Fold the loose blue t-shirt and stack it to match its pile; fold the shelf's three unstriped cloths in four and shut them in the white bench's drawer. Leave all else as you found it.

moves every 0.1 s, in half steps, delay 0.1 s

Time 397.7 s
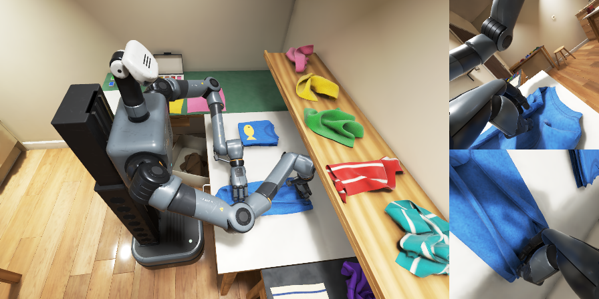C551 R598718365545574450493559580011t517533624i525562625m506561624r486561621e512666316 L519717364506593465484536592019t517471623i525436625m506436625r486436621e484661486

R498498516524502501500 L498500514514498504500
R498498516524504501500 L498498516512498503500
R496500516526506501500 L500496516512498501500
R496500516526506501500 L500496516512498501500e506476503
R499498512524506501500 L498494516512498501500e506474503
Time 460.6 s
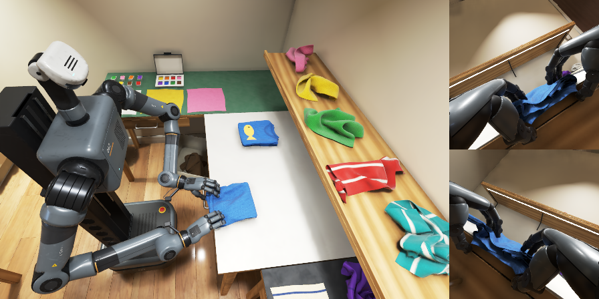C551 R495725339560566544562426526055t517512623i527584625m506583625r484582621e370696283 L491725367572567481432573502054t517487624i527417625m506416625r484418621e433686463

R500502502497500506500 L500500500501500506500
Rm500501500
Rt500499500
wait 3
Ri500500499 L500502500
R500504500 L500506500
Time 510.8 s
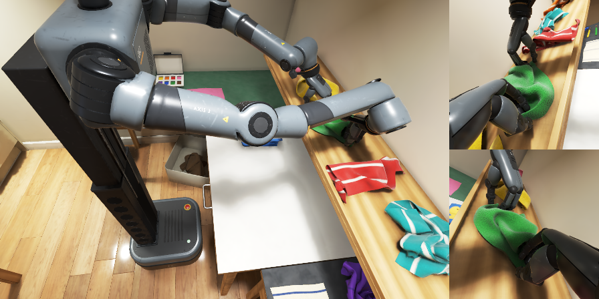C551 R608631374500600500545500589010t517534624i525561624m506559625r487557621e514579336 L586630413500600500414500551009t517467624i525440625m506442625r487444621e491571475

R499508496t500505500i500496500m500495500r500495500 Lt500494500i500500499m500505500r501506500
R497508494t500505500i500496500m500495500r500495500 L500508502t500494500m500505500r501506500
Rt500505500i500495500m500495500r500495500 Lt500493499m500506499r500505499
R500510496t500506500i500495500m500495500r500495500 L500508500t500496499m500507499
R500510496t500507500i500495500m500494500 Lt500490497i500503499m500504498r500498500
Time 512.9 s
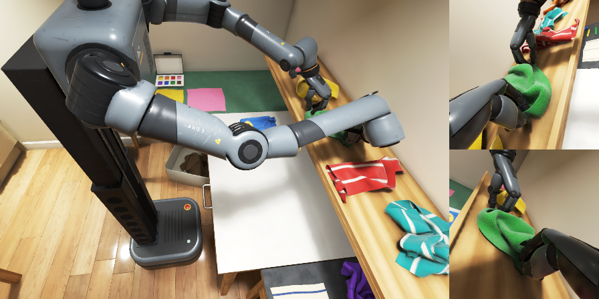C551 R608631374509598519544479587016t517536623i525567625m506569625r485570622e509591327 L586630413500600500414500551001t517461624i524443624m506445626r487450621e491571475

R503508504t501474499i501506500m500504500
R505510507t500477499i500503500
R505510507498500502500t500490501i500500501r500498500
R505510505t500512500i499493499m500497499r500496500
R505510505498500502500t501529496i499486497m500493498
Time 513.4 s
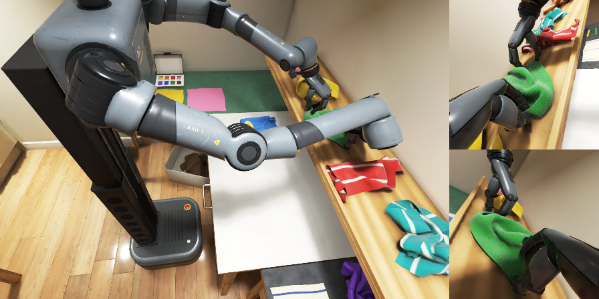C551 R609630376510598520543478587044t518514621i526574625m506576625r485574621e510589329 L586630413500600500414500551001t517461624i524443624m506444626r487450621e491571475

R505510507t502539490i499481495m500490497
R507506509i499485496m500491498r500497500
R507500509500500500500t501511497i499492498m500493499r501494500
R505500507496500503500t498474509i501515504m500506503r500502500
R503502504489500507500t498471508i502517503m500510503r499507500
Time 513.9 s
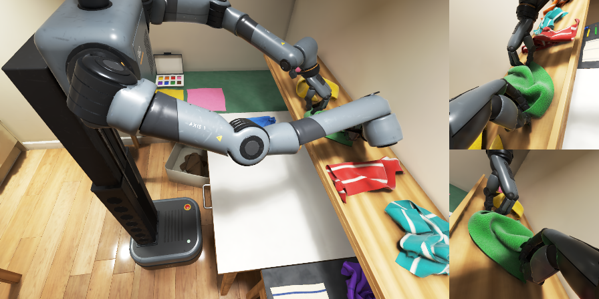C551 R610631378509598519544479588000t519548616i525558621m506564622r486568621e511586331 L586630413500600500414500551001t517461624i524443624m506444626r487450621e491571475

R503504504485500508500t498474506m500510502
R503508504483500508500t499485502
R504510502485500506500t499487501i500504501r500501500
R504510500489500507500t500487501i500504501
R502508500491500505500t500487501e507464527
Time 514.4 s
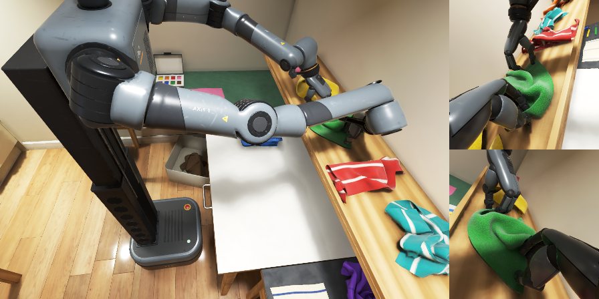C551 R610631379503600506544493589033t517524623i526573624m506575624r485576621e515574341 L586630413500600500414500551001t517461624i524443624m506444626r487450621e491571475

R501504506492500501500t500487501i500505501e506486503
R500508502494500503500e503482490
R499514496496500503500i501506500e503482490
Rt499497500e501498492
Rt499499500
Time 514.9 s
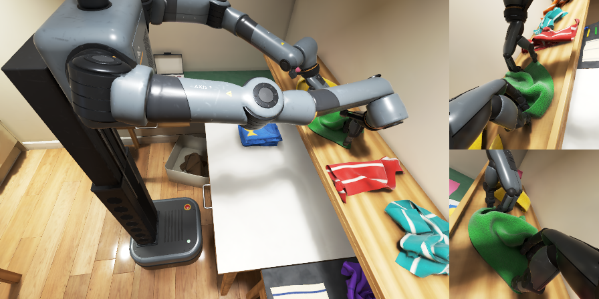C551 R609631379501600500545500589047t517512624i526577625m506575624r485575621e516570340 L586630413500600500414500551001t517461624i524443624m506444626r487450621e491572475

Rt499501500
Rt500502500i500501501
R500512498t500503500i500500501
R500512498498500504500t500504500
R500514498t500505500i500499500
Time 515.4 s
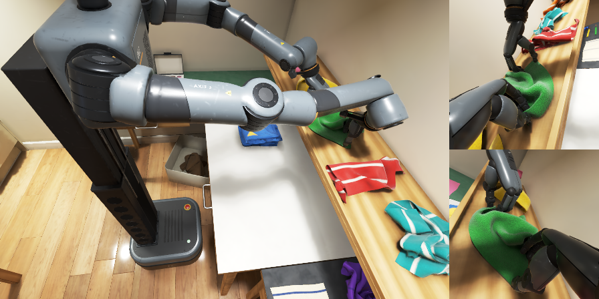C551 R609631378500600500545499589046t517514624i526577625m506575624r485575621e516570340 L586630413500600500414500551001t517461624i524443624m506444626r487450621e491572475

Rt500505500
Rt500504500i500498500
Rt500503500i500497500
R504502499500500500500t500503500
R506500499498500498500i500496500e503510474
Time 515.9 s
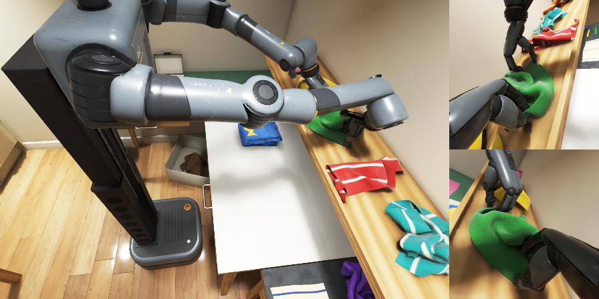C551 R609631378500600500545500589041t516518624i526577625m506575624r485575621e516569340 L586630413500600500414500551001t517461624i524443624m506444626r487450621e491572475

R502500500495500495500
R494500503t500499500
R489502505498498498500
R491500507
R493502507i500501500
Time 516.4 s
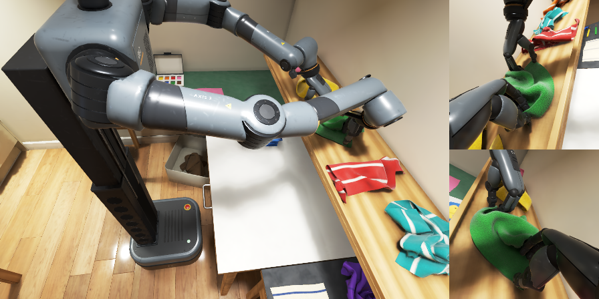C551 R608630379503600497544501590038t516519624i526574625m506575624r485575621e515574328 L586630413500600500414500551001t517461624i524443624m506444626r487450621e491571475

R495502507
R496502503
R498506502
R502512500
R502512500
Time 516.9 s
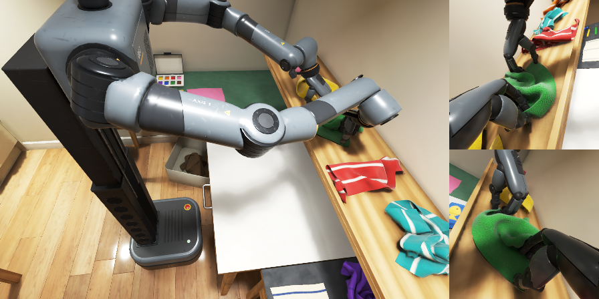C551 R606631380503600498544501590039t516519624i526574625m506575624r485575621e515575326 L586630413500600500414500551001t517461624i524443624m506444626r487450621e491571475

R502510500i500501500
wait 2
R502510500
R502508500500502502500
R502508502t501500499
Ri500502500
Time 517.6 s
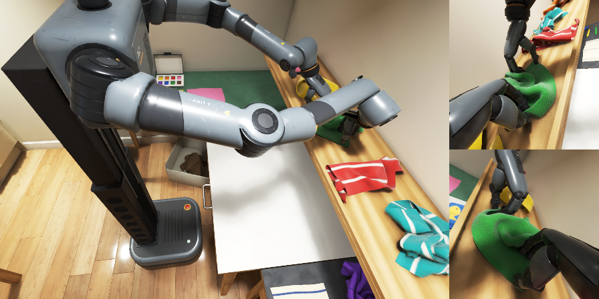C551 R606631380503600498545500589039t516519624i526574625m506575624r485575621e515575326 L586630413500600500414500551001t517461624i524443624m506444626r487450621e491571475

hold
hold
hold
Rt500500501m500501501
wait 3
R502510500t500503500i500499501m500497500r500497500
Rt500505500i500496501m500495500r500495500
R500508498t500505500m500494500
Rt500505500i499494500m500494500r500495500
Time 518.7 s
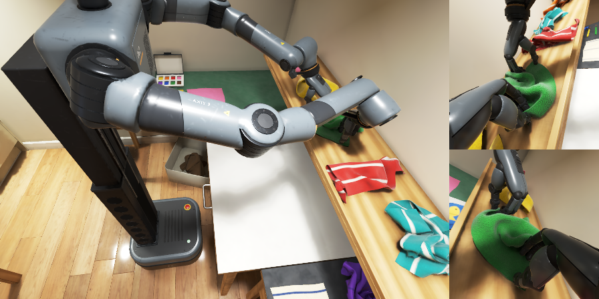C551 R606631380503600498545500589033t517522624i526572625m506571625r485571621e515576326 L586630413500600500414500551001t517461624i524443624m506444626r487450621e491571475

R500510496t500505500i499493500m500494500r500495500
R500510496t500505500i499492500m500494500r500495500
Rt500505500i499493500m500494500r500495500
R501510494500500502500t500505499i499492499m500494499r500495500
Rt500505500i499492499m500494500r500495500
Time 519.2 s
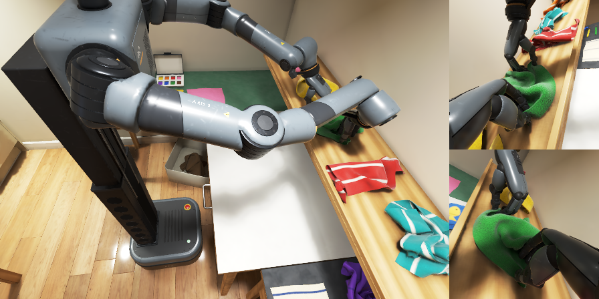C551 R606631380503600499545500589018t517528624i525563625m506563625r486564621e515576325 L586630413500600500414500551001t517461624i524442624m506444626r487450621e491571475

Rt500505500i499493500m500494500r500495500
R500510496i499494500m500495500r500495500
R501510494t500505500i499494500m500494500r500495500
Rt500506500i499492499m500494500r500495500
R501510494t501506500i499492499m500494500r500495500
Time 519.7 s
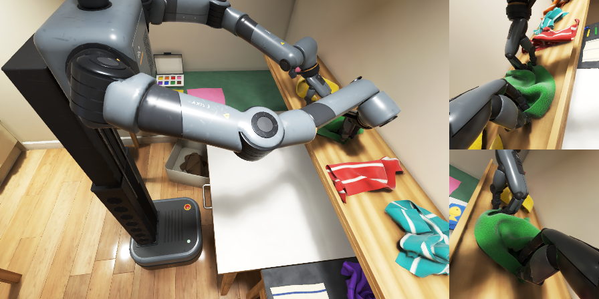C551 R606631379503600499545500589005t516533624i524556626m506555625r487556621e514576324 L586630413500600500414500551001t517461624i524442624m506444626r487450621e491571475

Rt501507499i499492498m500493499r500495500
R501510494t501505499i500496499m500496499r501494500
Rt502520493i499487495m500493496r501494500
Rt504533486i498479491m500490494
Rt506542478i498474487m500487492
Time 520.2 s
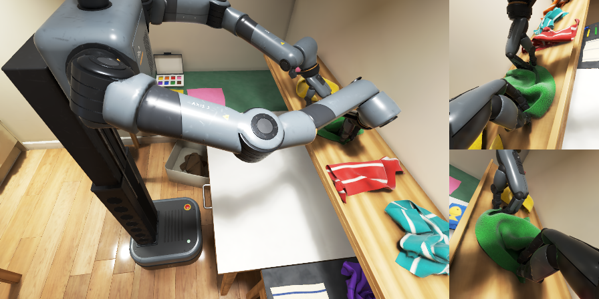C551 R605631379503600498545500589001t516535624i524552626m506553626r487548621e514576323 L586630413500600500414500551001t517461624i524442624m506444626r487450621e491571475

R502510496
hold
hold
R502504496500502500500 L502504500500498500500
R502498496500504502500 L502498502500496500500
R502490496502506502500m500485492 L501490504500496500500
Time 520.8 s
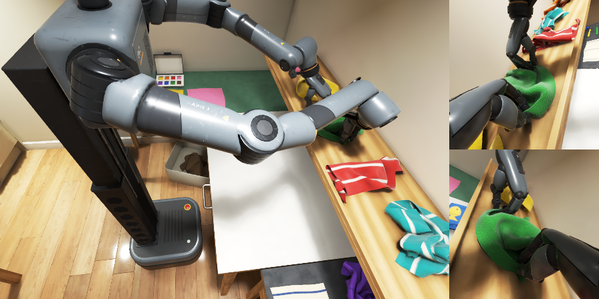C551 R605630378502600498546501589001t516536624i524552625m506554626r487548621e514576322 L586630413500600500413500550001t517461624i524443624m506444626r487450621e491571476

R500482496502506502500 L501484504500496500500
R495476495502506502500 L500478502500496500500m500516492
R493472495502506500500 L498474502500494500500
R493472491500508500500 L498472502500494500500
R491470493502508502500 L500470502500494500500
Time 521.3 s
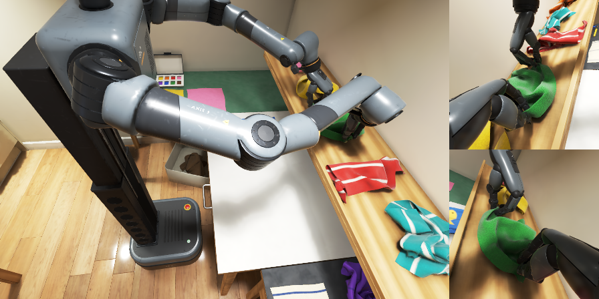C551 R604624377501600499552500585001t516536624i524552625m506554626r487548621e514575317 L586624414500600500411500545001t517461624i524443623m506444626r487450621e491569477

R491468491502514502500t507540479 L500468504500490500500
R489464489500520502500 L497466506500488500500
R482460486500524500500 L494460503500486500500
R476454483500526500500 L490454503500484500500
R472452478500526500500 L486450502500482500500
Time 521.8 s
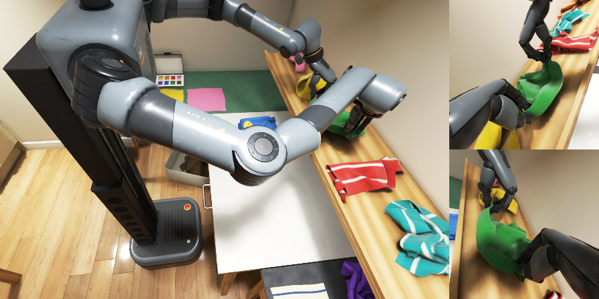C551 R600614373500600500567500574001t515536624i524552625m506554626r487548621e511573306 L585614415500600500406500534001t516461624i524443623m506444626r487450621e490565480

R471450476500526500500e482480451 L484450502500482500500
R469450476500528500500 L482452502500482500500e497472510
R467450478500528502500 L482450500500482502500
R462452479502524500500 L480450499500486500500
R462450481502520498500 L476452497500488498500
